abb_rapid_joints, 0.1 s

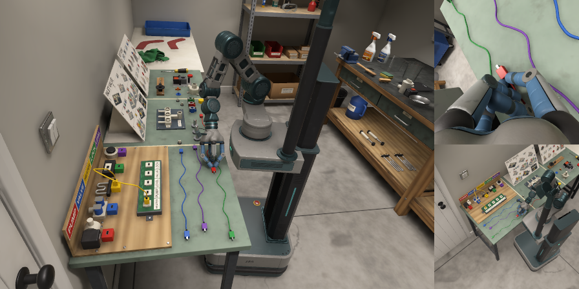R joints 88 -113 32 136 -38 -1 109, 253 149 19, -11 63 -77, 13 -76 -64, 0, tips 0 21 129, 9 0 157, 0 -19 96, -9 0 157. Torso joints 585. Base. Camera 292 1101 834, -4 -80 -59, -100 -1 8
MoveAbsJ [87.7,-112.7,32.5,136.5,-38.0,-0.9,108.6], vmax, fine, tool0;
g_MoveTo 0.0;
Set_thumb [0.0,20.7,128.9];
Set_index [8.7,0.0,156.8];
Set_middle [0.0,-18.9,96.2];
Set_ring [-9.1,0.0,156.7];
Set_torso [585.5];
Set_base [0.0,0.0,0.0];

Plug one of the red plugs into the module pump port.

MoveAbsJ [87.6,-112.6,31.5,136.7,-38.0,-0.4,109.1], vmax, fine, tool0;
g_MoveTo 0.1;
Set_thumb [0.0,27.9,121.5];
Set_index [-10.1,0.0,144.8];
Set_middle [0.0,-23.5,98.6];
Set_ring [9.9,0.0,144.7];
